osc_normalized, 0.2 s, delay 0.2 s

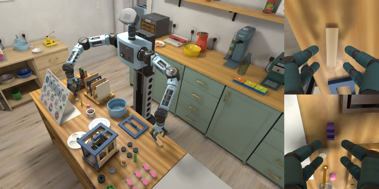R 553 -207 82, -1 14 -99, -100 -4 0, 35, tips 19 -25 131, 19 25 131, -19 25 131, -19 -25 131. L 351 640 64, 0 0 -100, 97 -22 0, 47, tips 19 32 131, 19 -32 131, -19 -32 131, -19 31 131. Base. Camera 1014 1121 1100, -55 -55 -63, -73 68 4

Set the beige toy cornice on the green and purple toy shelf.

[0.004, -0.011, -0.123, 0.000, 0.000, 0.000, 0.38, 0.000, 0.000, 0.000, 0.000, 0.000, 0.000, 0.000, 0.000, 0.000, 0.000, 0.000, 0.000, 0.000, 0.000, 0.000, 0.000, 0.000, 0.000, 0.15, 0.000, 0.000, 0.000, 0.000, 0.000, 0.000, 0.000, 0.000, 0.000, 0.000, 0.000, 0.000, 0.000, 0.000, 0.000]
